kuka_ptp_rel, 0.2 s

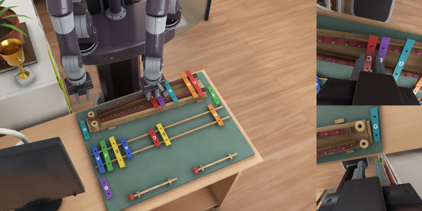R joints 20 -1 32 135 0 13 -20, 255 -260 118, 1 0 -100, -1 -100 0, 26. L joints -33 18 36 104 6 26 -153, 320 9 77, -9 0 -100, 1 100 0, 25. Torso joints 649. Base. Camera 1063 -299 1189, -51 23 -83, 40 92 1

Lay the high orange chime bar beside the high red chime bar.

R: PTP_REL {A1 -0.04, A2 0.04, A3 -0.01, A4 -0.05, A5 -0.03, A6 0.04, A7 0.07}
L: PTP_REL {A1 0.95, A2 -1.29, A3 -1.00, A4 0.40, A5 -0.41, A6 1.99, A7 0.01}
